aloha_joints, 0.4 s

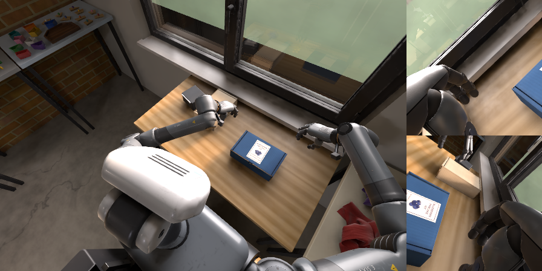R joints 69 58 -70 81 121 -51 -52, 649 -144 924, 3 12 -99, 28 95 12, 40, tips 17 19 123, 26 75 124, 6 75 125, -15 75 121. L joints 11 45 -23 125 27 -73 34, 551 208 917, 7 -2 -100, -98 18 -7, 67, tips 17 -5 124, 27 -88 125, 6 -88 125, -16 -88 121. Torso joints 651. Base. Camera 86 -89 1672, 36 38 -85, 63 -77 -7
[0.200, 0.793, -0.395, 2.173, 0.474, -1.281, 0.591, 0.70, 0.017, -0.005, 0.124, 0.027, -0.088, 0.125, 0.006, -0.088, 0.125, -0.016, -0.088, 0.121, 1.201, 1.012, -1.225, 1.411, 2.106, -0.884, -0.901, 0.41, 0.017, 0.019, 0.123, 0.026, 0.075, 0.124, 0.006, 0.075, 0.125, -0.015, 0.075, 0.121, 0.651, 0.000, 0.000, 0.000]

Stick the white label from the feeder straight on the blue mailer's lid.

done
